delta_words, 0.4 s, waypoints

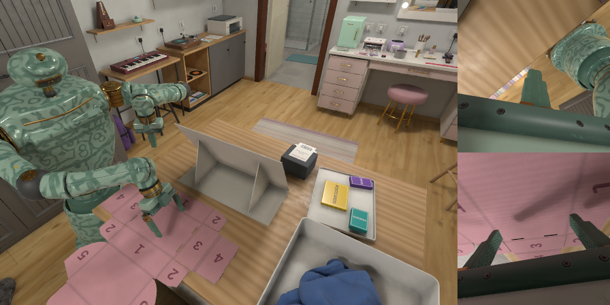R -212 686 495, 33 92 -22, 48 4 88, 110. L -339 619 843, -1 100 1, -100 -1 -4, 0. Base. Camera 727, -1 62 78, 100 2 0

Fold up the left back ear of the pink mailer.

R right 8 down 23 near 2 tipaway 1 cw 5 tipright 2 L left 10 up 1 near 22 cw 16 B500500500
